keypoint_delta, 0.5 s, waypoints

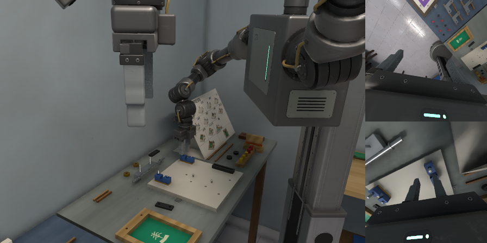R 19 620 1236, -1 100 0, 67 1 74, 32. L -54 116 378, 0 100 0, -2 0 100, 110. Base. Camera 703, 1 36 93, 100 -2 0

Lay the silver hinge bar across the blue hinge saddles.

R397491463448499541555499459 L499501500 B500500500
